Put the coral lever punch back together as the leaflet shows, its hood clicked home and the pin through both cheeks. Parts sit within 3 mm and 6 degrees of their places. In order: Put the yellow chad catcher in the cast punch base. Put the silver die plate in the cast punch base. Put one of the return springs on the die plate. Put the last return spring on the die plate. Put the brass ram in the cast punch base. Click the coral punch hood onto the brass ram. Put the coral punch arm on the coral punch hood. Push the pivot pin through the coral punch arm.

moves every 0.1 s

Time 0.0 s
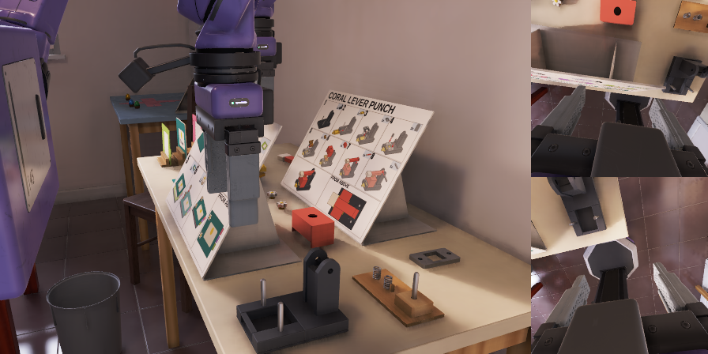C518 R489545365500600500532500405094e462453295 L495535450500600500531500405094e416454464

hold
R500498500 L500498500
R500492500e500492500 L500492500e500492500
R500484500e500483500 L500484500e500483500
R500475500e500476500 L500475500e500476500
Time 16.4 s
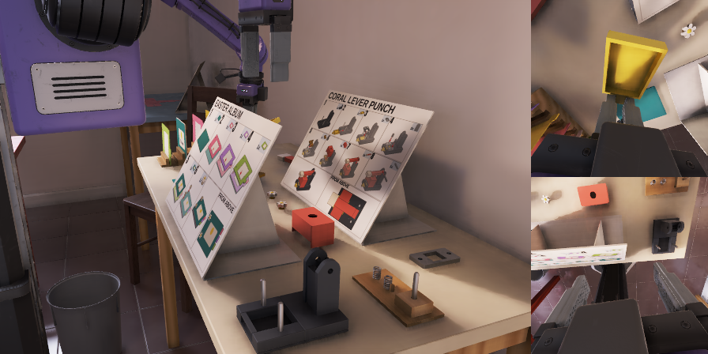C518 R499518440500600500545500411094e482426366 L488564565495600502474501403013e423462557

L499475448489467500500e494479492
L499474445490468501500e494478490
L499474446492475501500
L499476450494483501500
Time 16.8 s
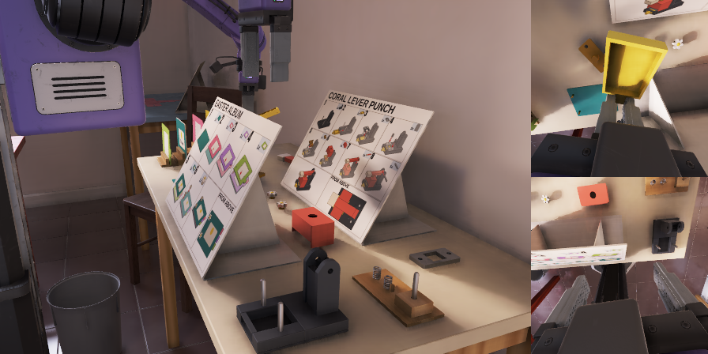C518 R499518439500600500545500411094e482426366 L488555546496599490509490401013e421454553

L499482461
L499487473
L499493485
hold
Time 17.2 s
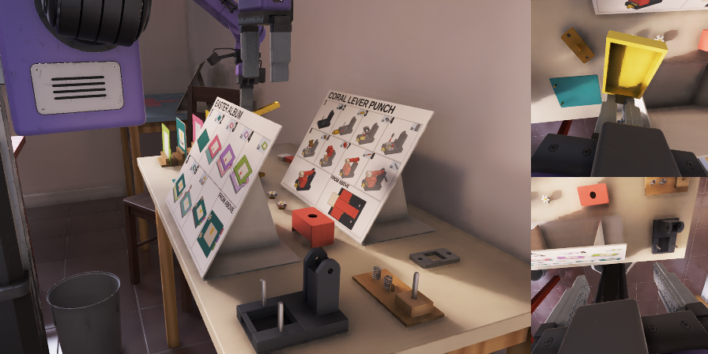C518 R499518439500600500545500411094e482426366 L487551537496599488513488402013e421449550

hold
L500500500
hold
B500500499
B500500495
B500500488
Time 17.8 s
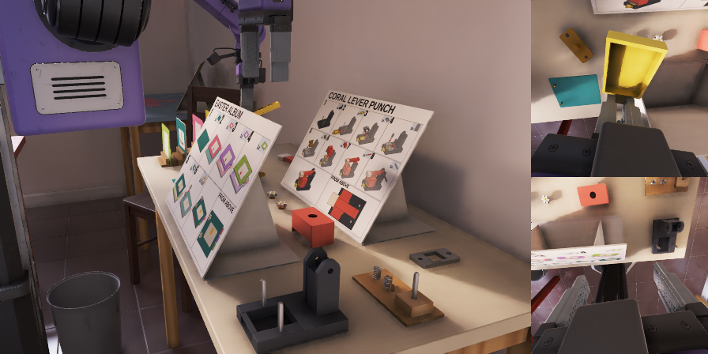C518 R499518439500600500544500410094e482426366 L488551536496599488513488402013e421449550

B500500478
L501500499 B500500469
B500500461
R500500498 B500500453
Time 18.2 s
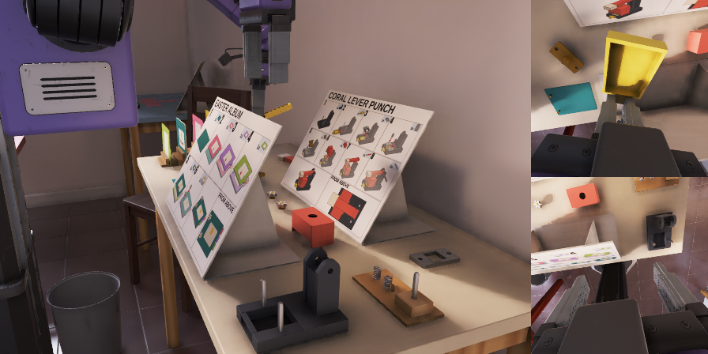C518 R500518431500600500537500407094e476426360 L496551529495599488504488401013e432449549

B500500446
L500499499 B500500440
B500500434
B500500429
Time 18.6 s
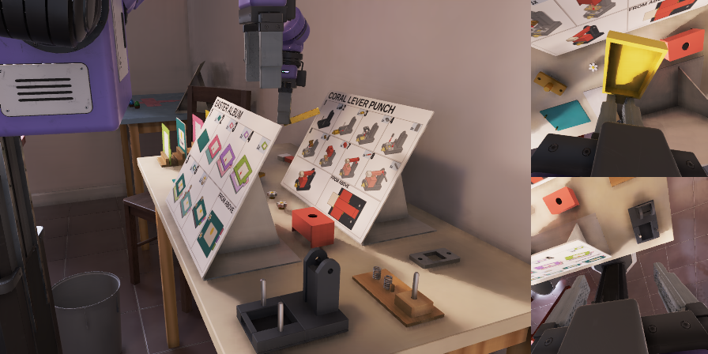C518 R498518415500600500519500402094e462426349 L512551512493599489487488402013e452449543

R500500499 L500500499 B500500425
B500500422
L500500499 B500500419
B500500418
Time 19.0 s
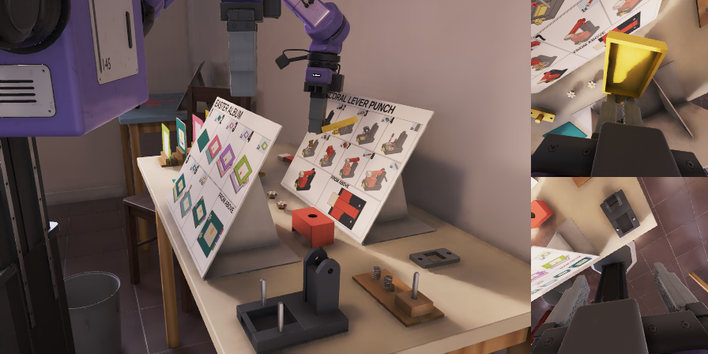C518 R492518395500600500496500400094e441426339 L529551486490599491464488407013e477449530

B500500418
B500500419
B500500420
B500500423
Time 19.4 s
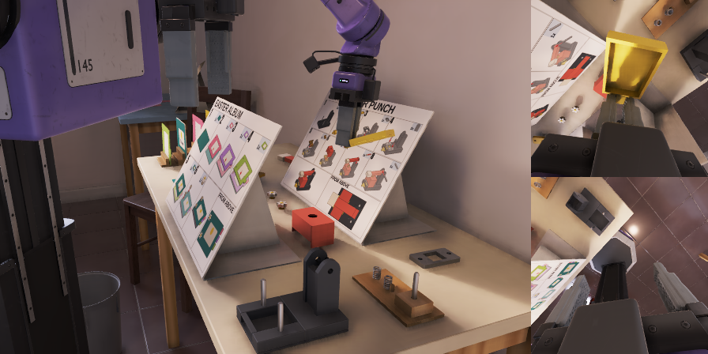C518 R480518376500600500472500404094e418426334 L538551455488599494443488419013e499449510

B500500427
B500500431
B500500437
B500500443
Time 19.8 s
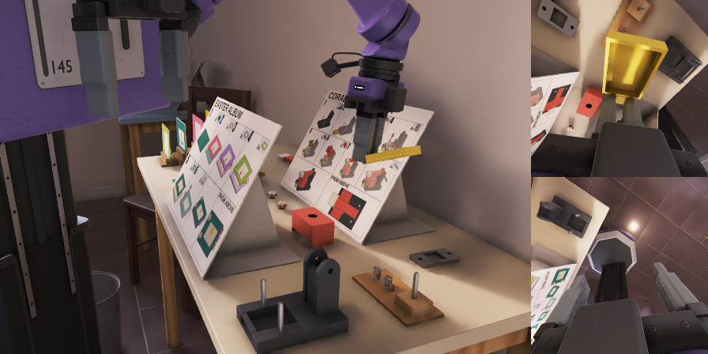C518 R467518363500600500452500412094e397426335 L540551428487599496427488433013e513449490

B500500450
L500500501 B500500457
B500500466
R501500501 B500500474
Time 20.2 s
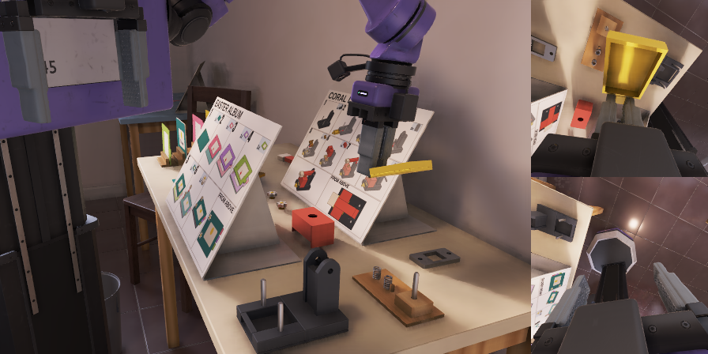C518 R457518356500600500441500419094e384426337 L538551411487599498419488443013e520449476

L501500502 B500500483
B500500492
hold
hold
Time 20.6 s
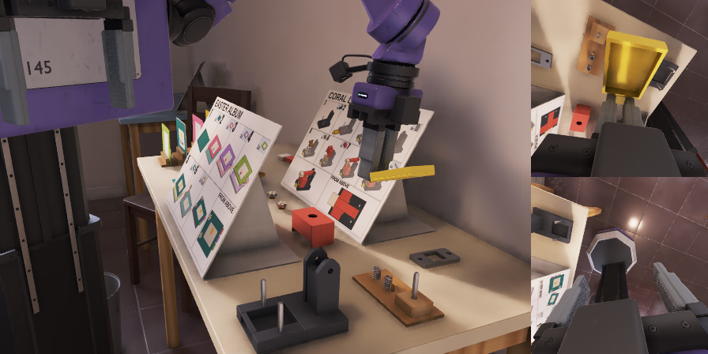C518 R455518354500600500438500421094e382426338 L538551407487599498417488446013e522449472

hold
hold
L493491498500496501500
L484483495500490502500
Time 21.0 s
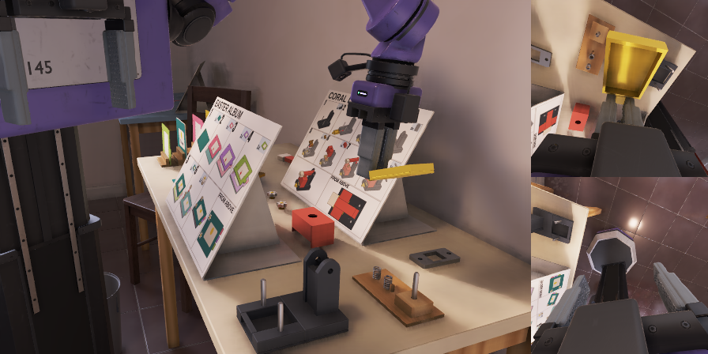C518 R455518354500600500439500421094e382426338 L537550407487599498418488444013e521448473

L470483491501481504500
L459489488502473506500
L454496486503468508500
L455499486503466509500e488487487
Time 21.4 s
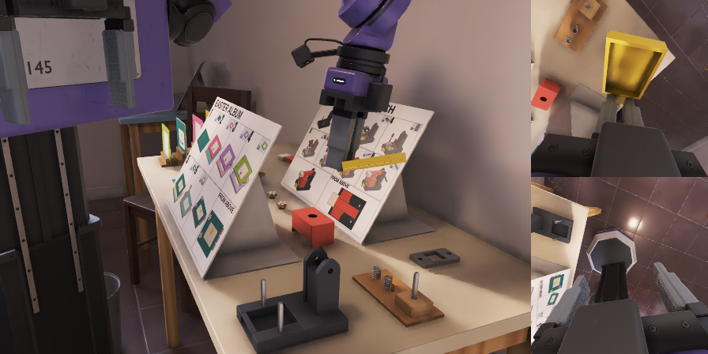C518 R455518354500600500439500421094e382426338 L523546403481598495442485420013e516441470

L457501486504465510500e490489487
L459503487504465510500
L461508488505466510500
L462514489506466510500
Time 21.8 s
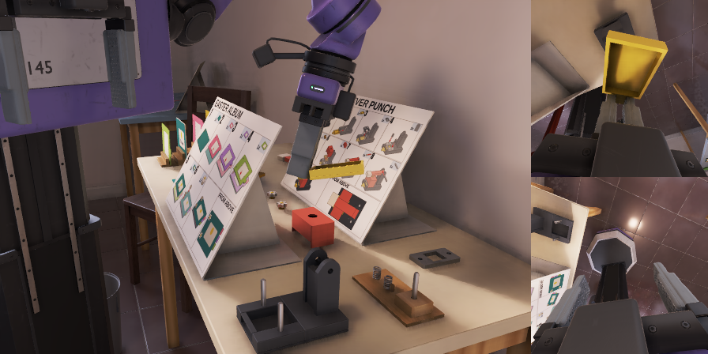C518 R455518354500600500439500421094e382426338 L509548398473596491482486403013e512438464

L464522489506466511500
L467529489507467511500
L470534490507469511500
L472537491507472510500
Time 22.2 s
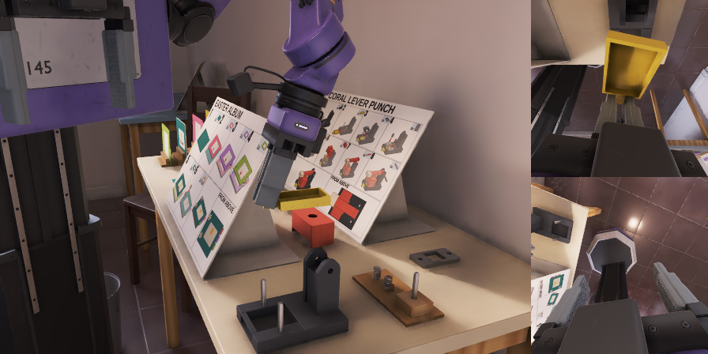C518 R455518354500600500439500421094e382426338 L497558395465593488522496403013e512440454

L478533494504480507500
L486525496502489503500
L493514498
L497506499
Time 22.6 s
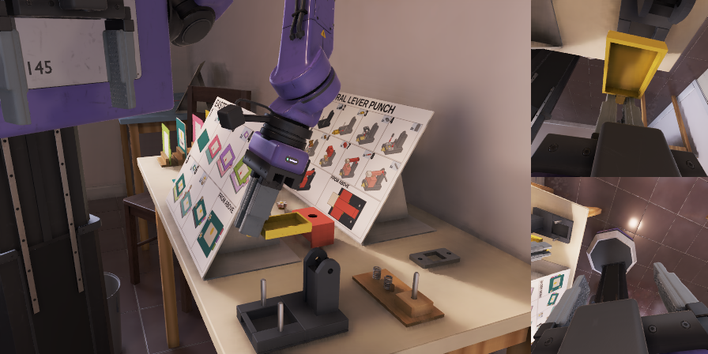C518 R455518354500600500439500421094e382426338 L492566394463592486536500407013e514445447

hold
hold
L494492495500500501500
L486485489499500502500
L470485476498499504500e495498493
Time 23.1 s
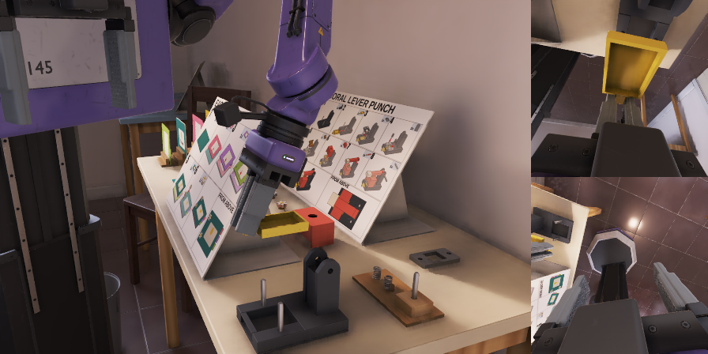C518 R455518354500600500439500421094e382426338 L490564392462591485536500407013e513444446

L456493466497498506500
L451512462496496509500
L455532464495496511500
L469551475494495511500
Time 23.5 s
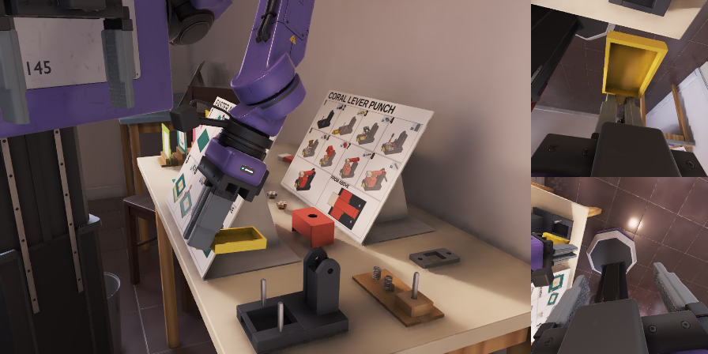C518 R455518354500600500439500421094e382426338 L474566380454587481539500408013e514451438

L483562486494496511500
L493562495495496509500
L498557499497497507500
L500544501
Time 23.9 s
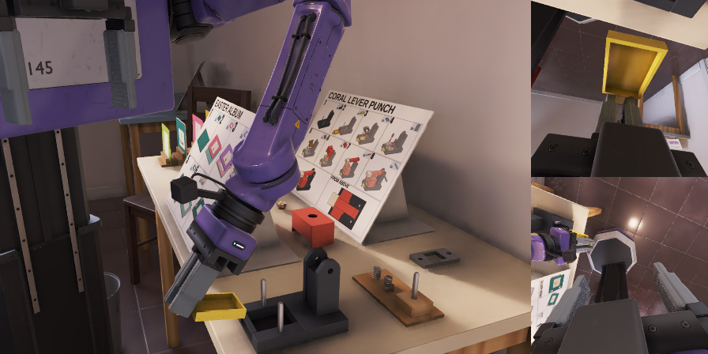C518 R456518354500600500439500421094e382426338 L470587376445579474543500410013e523475433

L501531501499499501500
L501517501
hold
hold
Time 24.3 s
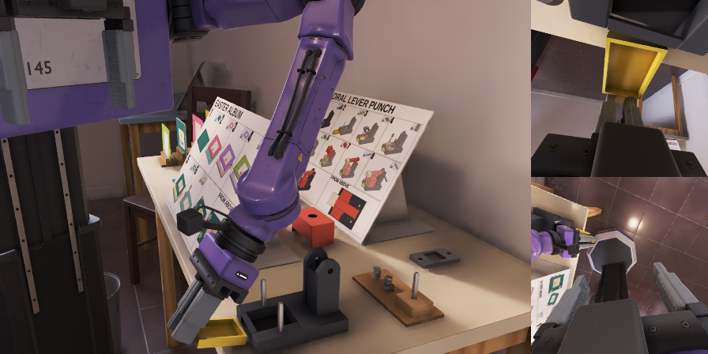C518 R455518354500600500439500421094e382426338 L470595376444579473543500410013e525484433

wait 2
L500500500
hold
L501500500
L503500501500499501500
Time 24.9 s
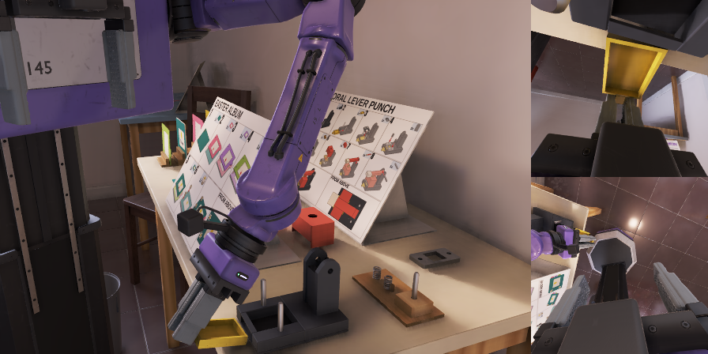C518 R455518354500600500439500421094e382426338 L470596377444579473543500410013e525484433

L504499501
L504499501
hold
L502499500
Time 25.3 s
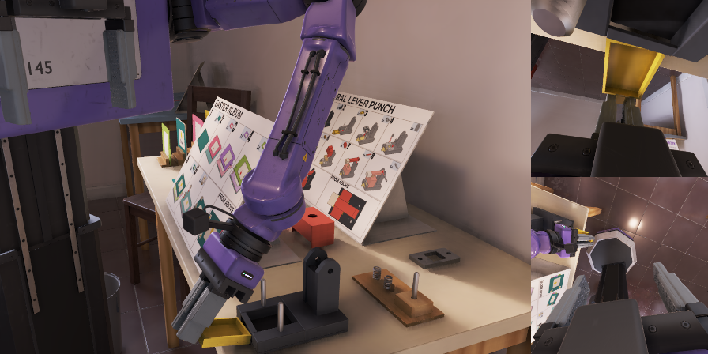C518 R455518354500600500439500421094e382426338 L471595377444578472544500410013e525484435

L501499499
L501498498
L501498498501500499500
L501500499501500498500
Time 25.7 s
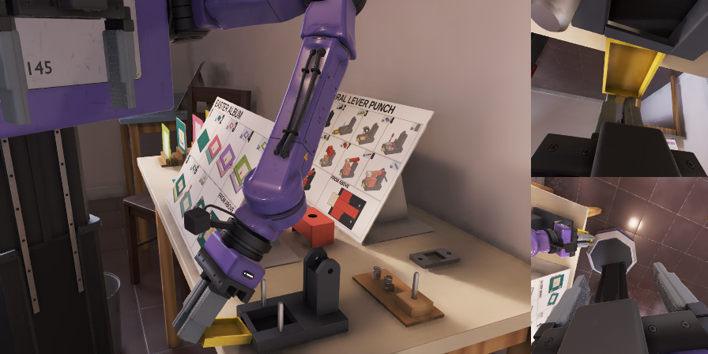C518 R455518354500600500439500421094e382426338 L472595376444578473544501410013e525483434

L501503500502501496500
L501505501503502493500
L501507502504503491500
L502507503504503491500
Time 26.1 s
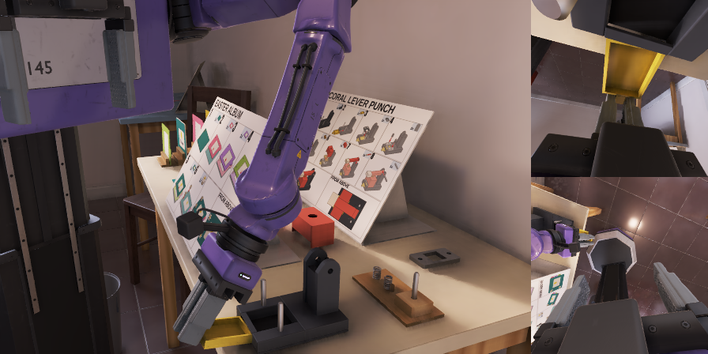C518 R455518354500600500439500421094e382426338 L472596377449583476543501410013e522480429

L502507504504504491500
L503507504503504492500
L503506505503504492500
L503506505502504493500
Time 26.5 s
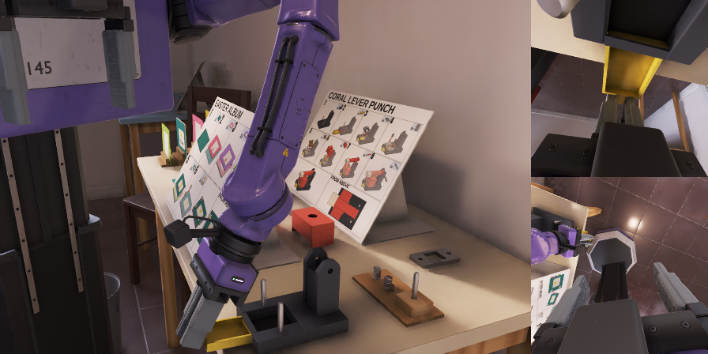C518 R455518354500600500439500421094e382426338 L473599378457588482539500408013e516476423

L503505505502504495500
L503504504502503496500
hold
hold
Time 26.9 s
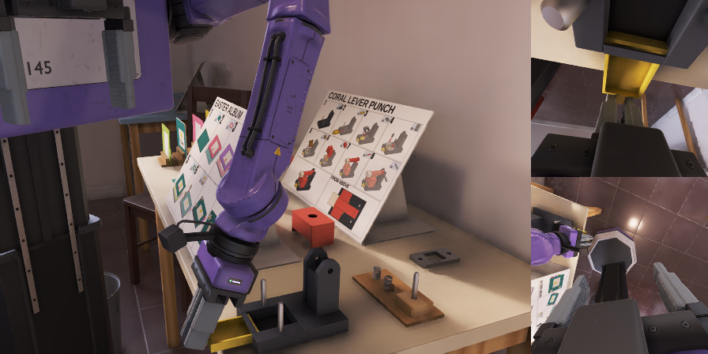C518 R455518354500600500439500421094e382426338 L474600380461591485536500407013e512475419

hold
L500500501
hold
L503500502
L508500503
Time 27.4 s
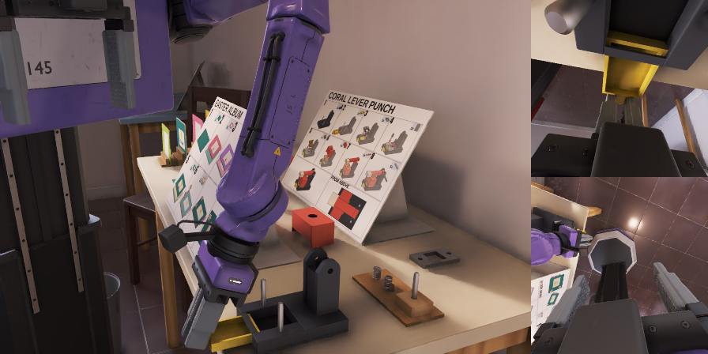C518 R455518354500600500439500421094e382426338 L474600380461591486536500407013e512475419

L513501505
L516501506
L517501507
L517501507
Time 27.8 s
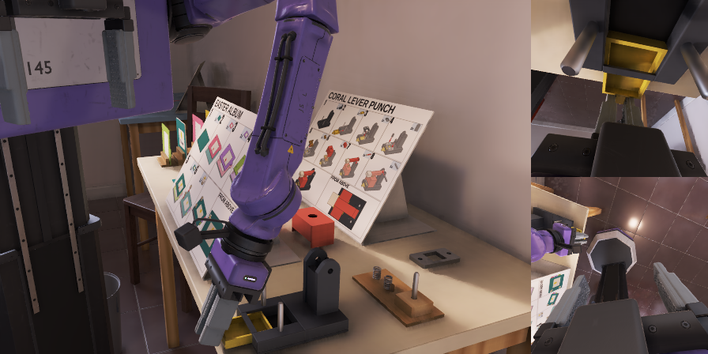C518 R455518354500600500439500421094e382426338 L479600382461591486536500407013e515475422

L516501507
L516501507499501501500
L515501506
L512501505
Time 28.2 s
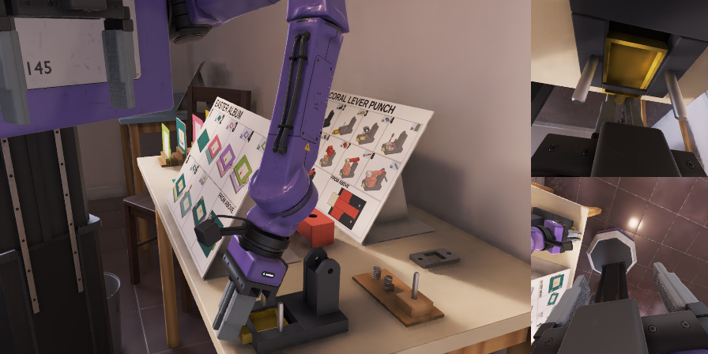C518 R455518354500600500439500421094e382426338 L485600384461591486535500406013e518475426

L508501503
hold
L502501501500500500515
L501501500500500500509
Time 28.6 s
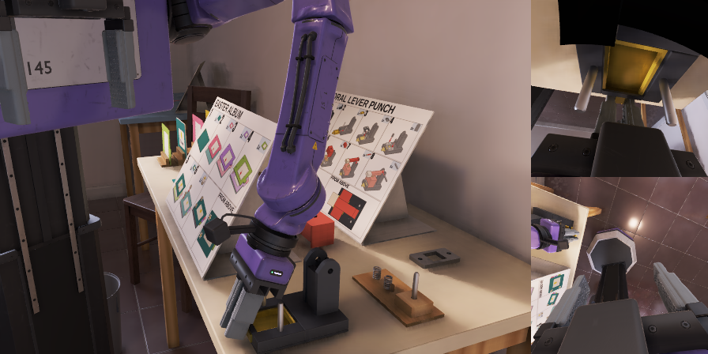C518 R455518354500600500439500421094e382426338 L487601385461591486535500406027e519475427

hold
hold
L499495500e503498505
L499486500e502490507
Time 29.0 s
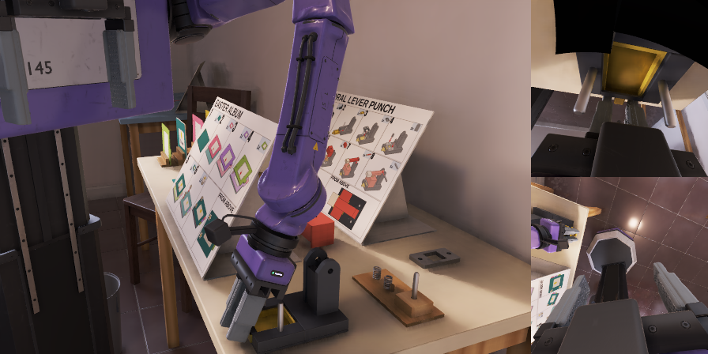C518 R455518354500600500439500421094e382426338 L487600385461591486535500406022e519475427

L500480500e500484507
L500480500e498482505
L500485500e498488503
Le499493502
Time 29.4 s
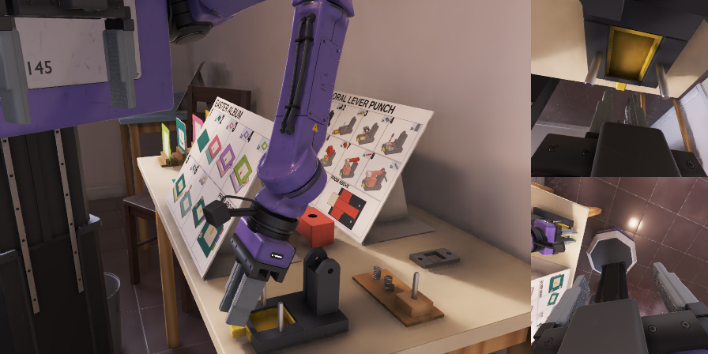C518 R455518354500600500439500421094e382426338 L487594385461591485535500406022e519469430

L500497500
hold
hold
hold
L504490503500500500540
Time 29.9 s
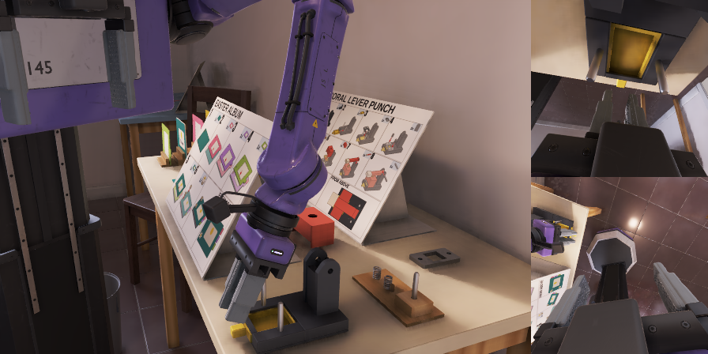C518 R455518354500600500439500421094e382426338 L487593385461591485535500406022e519469430

L511478507500500499540
L524466515501501497522
L536460523502501495500
L546459530502501494500
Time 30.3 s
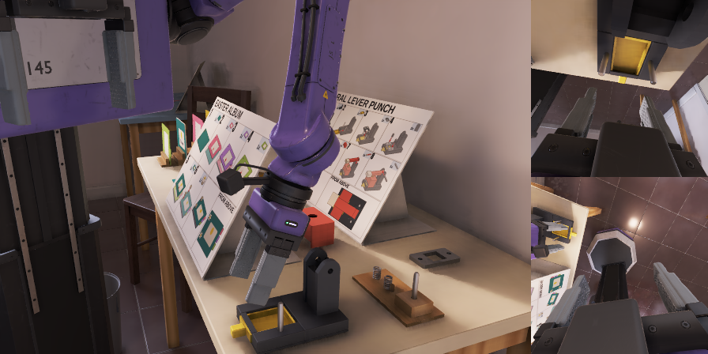C518 R455518354500600500439500421094e382426338 L494583389464592486534499406064e519459436

L552461534503500494500
L556467536503500493500
L558472538504500492500
L560480539504501492500
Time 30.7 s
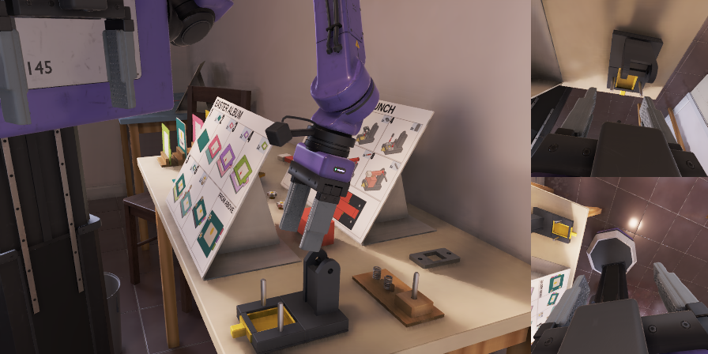C518 R455518354500600500439500421094e382426338 L513571401472595489534499406064e517447450

L563486540504501491500e500490527
L564493541504501491500
L565499542504501491500
L565506542504500491500
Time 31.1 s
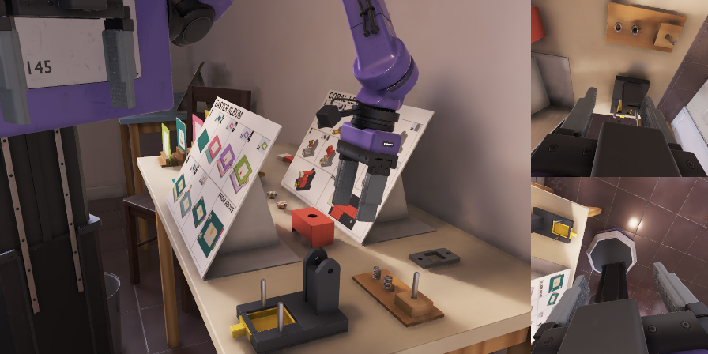C518 R455518354500600500439500421094e382426338 L535567415482598492533499406064e518445459

L565512541504500491500
L563519540504500491500
L561525539504501491500
L558532538504501492500e520533507
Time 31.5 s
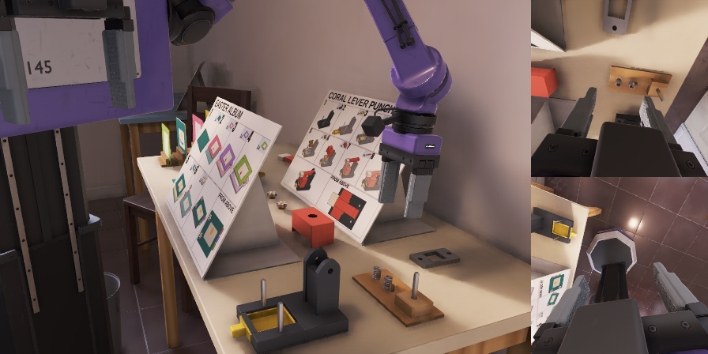C518 R455518354500600500439500421094e382426338 L558573428492600496533499406064e523451462

L555537536504501492500e521539507
L548538532503500494500e519540506
L539536526502500495500
L526530518
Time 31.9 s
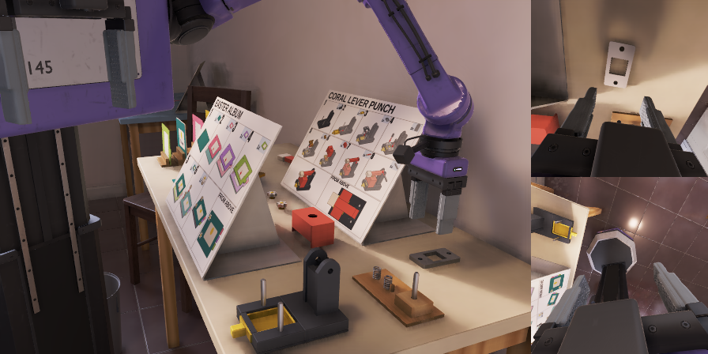C518 R455518354500600500439500421094e382426338 L575585439498600500532500405064e530465464

L515524510
L507515504
hold
hold
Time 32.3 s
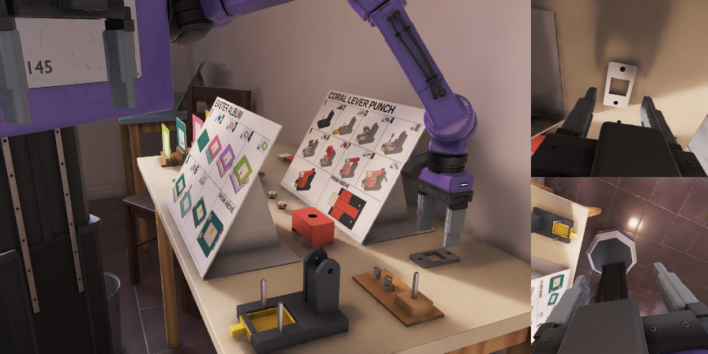C518 R455518354500600500439500421094e382426338 L579592442500600500532500405064e532471464

L500500500
hold
L500501500
L500510501
L500519501
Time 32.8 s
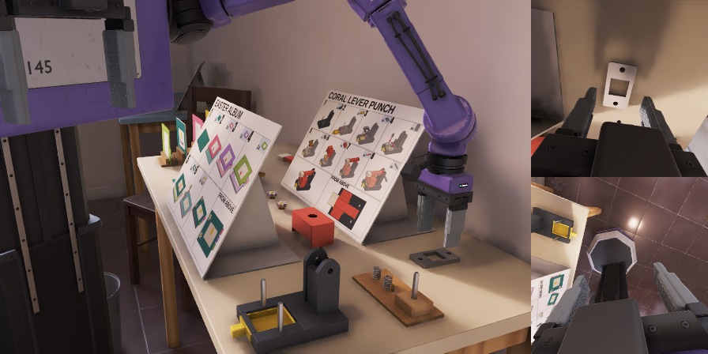C518 R455518354500600500439500421094e382426338 L579593442500600500532500405064e532472464

L499524501
L500523501
L500520500
L500516500
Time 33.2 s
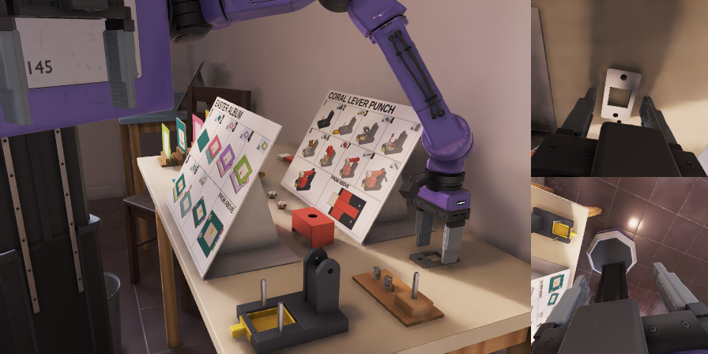C518 R455518354500600500439500421094e382426338 L579601442500600500532500405064e533479463

L500509500
hold
L500501500
L500500500500500500460
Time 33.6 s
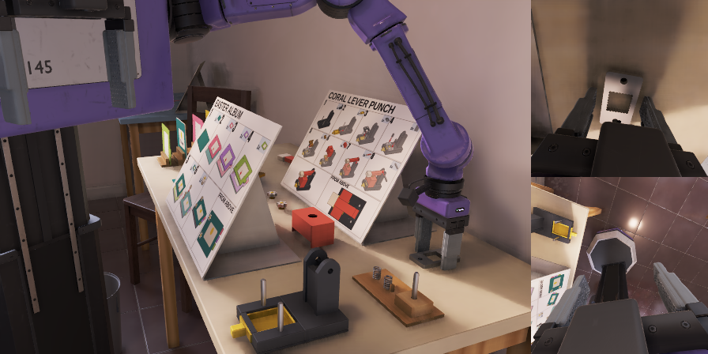C518 R455518354500600500439500421094e382426338 L579603442500600500532500405064e533481462

L500500500500500500460
L500500500500500500460
L500500500500500500490
L500499500500500500490
L500495500500500500490
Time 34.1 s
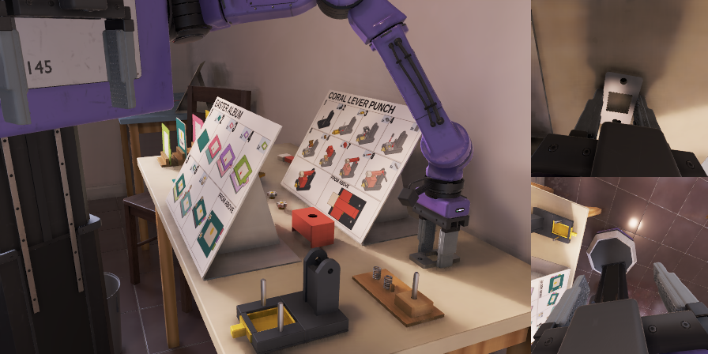C518 R455518354500600500439500421094e382426338 L579603442500600500532500405044e533481462

L500489500
L500483500
L499479500
L499480500
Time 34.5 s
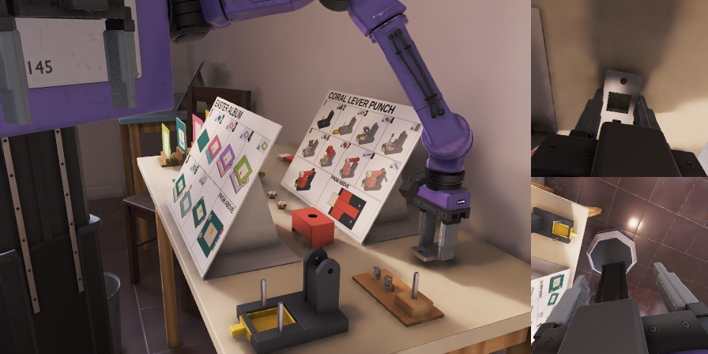C518 R455518354500600500439500421094e382426338 L579599442500600500532500405044e533477463

L499484500
hold
L500496500
hold
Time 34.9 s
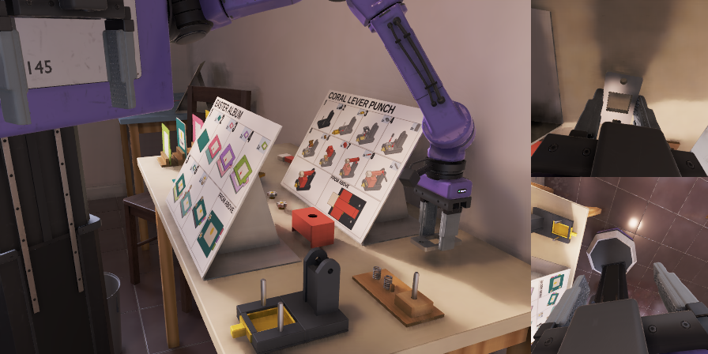C518 R455518354500600500439500421094e382426338 L579595442500600500532500405044e532473463

hold
L499487498
L498473495500501500500
L496455489500507500500e490467507
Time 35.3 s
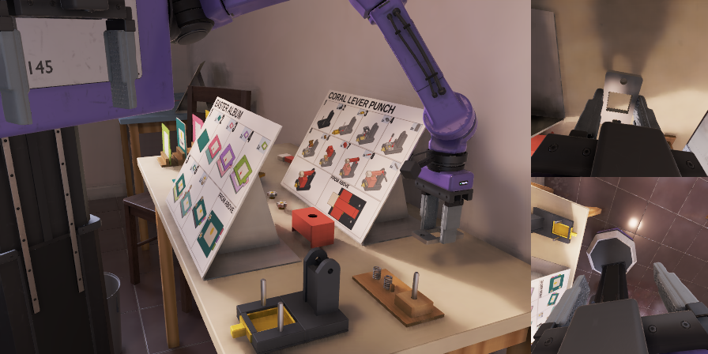C518 R455518354500600500439500421094e382426338 L579589441500600500531500405044e531470464

L492444483500513500500
L487439473500520500500
L483442463500524500500
L478453452501527500500
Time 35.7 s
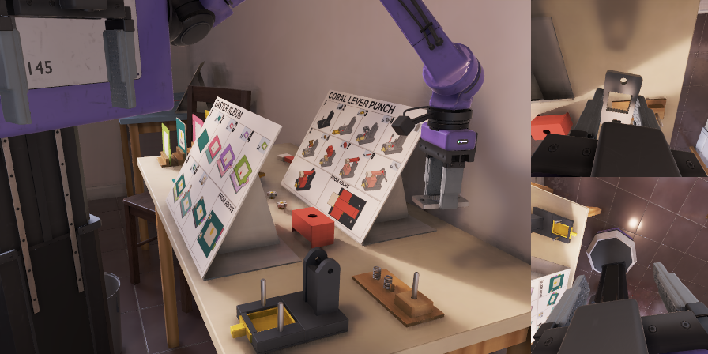C518 R455518354500600500439500421094e382426338 L574569431501600499508499400044e526456465

L473466444501529501500
L466479439500531501500e491488479
L461488439500532501500e492493478
L454494443500533500500e492494477
